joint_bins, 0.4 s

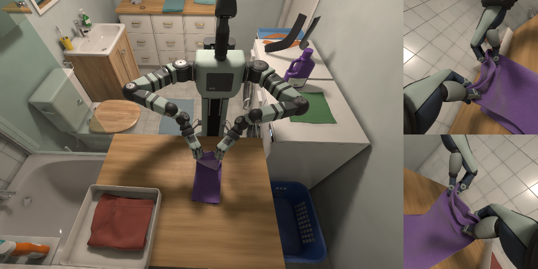R joints 94 56 80 129 32 40 -65, 505 -107 984, 35 17 -92, 82 42 39, 0, tips 15 35 105, 17 49 105, 5 46 106, -10 40 102. L joints 88 38 90 119 36 36 -69, 512 -11 995, 31 -25 -92, -71 58 -40, 0, tips 16 -35 106, 19 -47 107, 3 -43 106, -11 -38 102. Torso joints 741. Base. Camera 974 -80 1821, -58 -1 -81, -2 100 0

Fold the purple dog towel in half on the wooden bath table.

129 125 128 123 130 125 129 0 128 128 128 128 128 128 128 128 128 128 128 128 130 126 128 123 130 124 129 0 128 128 128 128 128 128 128 128 128 128 128 128 128 128 128 128
